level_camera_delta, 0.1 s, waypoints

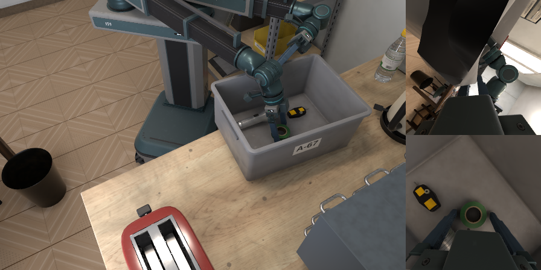R 240 844 665, 28 95 -15, -40 -3 -92, 80. L 228 694 825, -67 32 -67, 23 -77 -60, 17. Camera 869, -2 79 61, 100 3 0

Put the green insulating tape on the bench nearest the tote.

R498502501504501502443 L500499500499502500483
